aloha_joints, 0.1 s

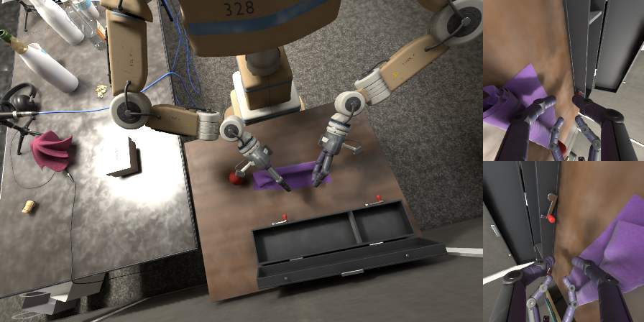R joints 52 28 -102 97 16 -41 -101, 471 -42 49, 71 47 -52, -55 -9 -83, 26, tips 0 -22 146, 0 21 148. L joints 64 28 -117 96 18 -36 -91, 476 52 47, 68 -52 -52, 54 -14 83, 24, tips 0 22 146, 0 -19 147. Torso joints 515. Base. Camera 629 -106 797, -33 -6 -94, 20 97 -14
[1.112, 0.485, -2.034, 1.671, 0.306, -0.620, -1.587, 0.19, 0.000, 0.022, 0.146, 0.000, -0.019, 0.147, 0.911, 0.483, -1.776, 1.692, 0.280, -0.710, -1.767, 0.21, 0.000, -0.022, 0.146, 0.000, 0.021, 0.148, 0.515, 0.000, 0.000, 0.000]

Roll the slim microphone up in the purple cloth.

[1.095, 0.482, -2.047, 1.654, 0.347, -0.610, -1.615, 0.28, 0.000, 0.022, 0.146, 0.000, -0.031, 0.147, 0.899, 0.478, -1.793, 1.672, 0.324, -0.693, -1.794, 0.28, 0.000, -0.022, 0.146, 0.000, 0.030, 0.148, 0.515, 0.000, 0.000, 0.000]
